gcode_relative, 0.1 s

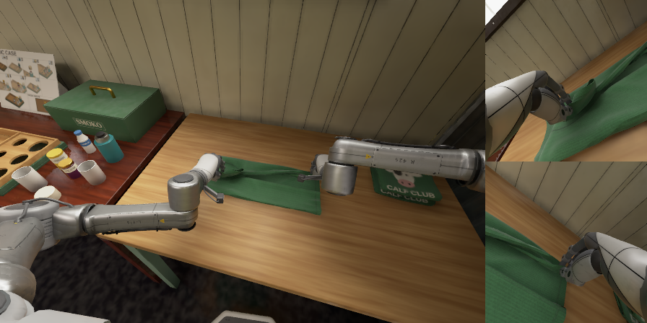R 634 -199 28, 24 -4 -97, 96 -13 24, 0, tips 18 48 132, 26 62 135, 6 60 134, -11 58 131. L 592 151 45, 44 -6 -90, -89 11 -44, 0, tips 18 -48 132, 25 -61 136, 6 -58 134, -11 -55 132. Base. Head 7 46. Camera 135 10 592, 69 8 -72, 12 -99 0

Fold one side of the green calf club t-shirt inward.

T1 G91 G1 X-0.4 Y0.2 Z-1.4
T2 G91 G1 X-0.7 Y-0.1 Z-4.0
